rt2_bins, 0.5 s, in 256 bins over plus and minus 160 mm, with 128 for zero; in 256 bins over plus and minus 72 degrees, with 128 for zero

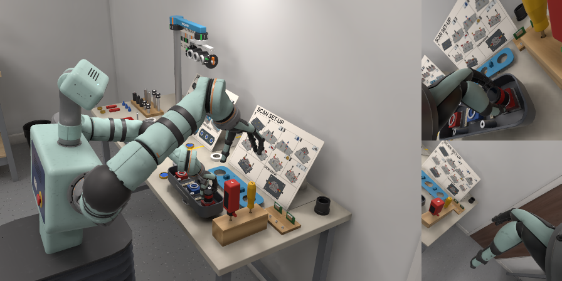R 391 -404 1264, 0 1 -100, 100 0 0, 81, tips 13 -10 103, 18 89 104, 3 90 105. L 502 -51 894, -1 -1 -100, -94 -33 1, 43, tips 12 -11 105, 17 -67 105, 3 -67 105. Base. Camera -110 -1119 1746, 45 77 -46, 87 -50 1

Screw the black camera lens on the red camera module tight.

0 128 128 128 128 128 128 0 128 128 128 128 128 128 128 128 128 128 128 128 128 128 129 167 128 122 128 128 134 128 128 133 128 128 128 128
